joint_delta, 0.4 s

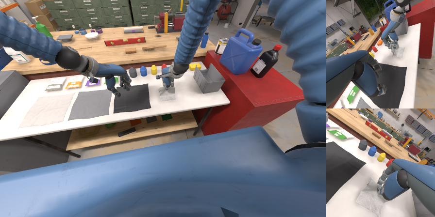R joints 126 -8 6 109 16 22 -8, 703 -162 882, 1 0 -100, 100 2 1, 0, tips 28 69 195, 38 93 200, 7 88 197, -22 88 194. L joints 132 22 21 114 22 3 -76, 639 149 970, 1 0 -100, -71 71 0, 43, tips 27 -41 198, 37 -109 200, 7 -109 200, -22 -110 194. Torso joints 320. Camera 94 -13 1474, 57 -11 -81, -19 -98 0

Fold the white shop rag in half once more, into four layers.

R537497487454507434494500t501515495i499485495m500499499r500499500 L500500500500500501500499t500500500i500500500m500499500r500500500
